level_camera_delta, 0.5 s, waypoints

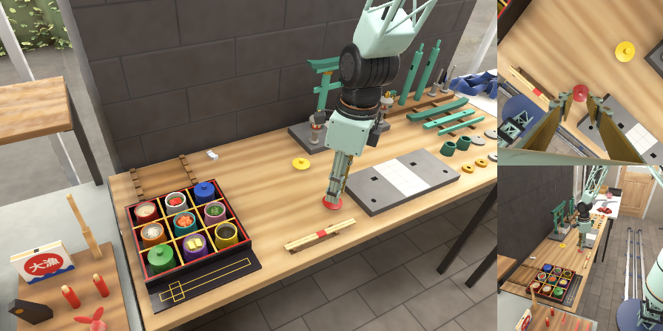R 233 611 609, 0 100 0, 49 0 87, 36. Base. Camera 1468, 1 66 75, 100 -1 0

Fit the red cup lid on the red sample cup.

R500520500501500501500 B501500500
